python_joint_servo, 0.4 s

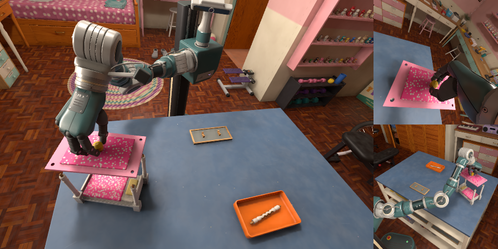R joints 116 71 -63 55 44 -103 21, 437 -679 252, 0 3 -100, 55 -83 -2, 15, tips 15 30 124, 22 62 127, 4 59 126, -10 40 66, -21 39 59. Torso joints 444. Base. Camera 733 -696 611, -48 49 -72, 60 79 13
arm.servo_j([2.028, 1.243, -1.095, 0.957, 0.772, -1.802, 0.369])
arm.gripper.move(0.015)
arm.move_thumb(0.015, 0.030, 0.124)
arm.move_index(0.022, 0.062, 0.127)
arm.move_middle(0.004, 0.059, 0.126)
arm.move_ring(-0.010, 0.040, 0.066)
arm.move_little(-0.021, 0.039, 0.059)
torso.move(0.444)
base.move(0.000, 0.000, 0.000)

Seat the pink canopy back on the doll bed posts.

arm.servo_j([2.040, 1.225, -1.154, 0.813, 0.783, -1.669, 0.317])
arm.gripper.move(0.001)
arm.move_thumb(0.015, 0.036, 0.123)
arm.move_index(0.022, 0.059, 0.126)
arm.move_middle(0.003, 0.056, 0.124)
arm.move_ring(-0.010, 0.040, 0.065)
torso.move(0.443)
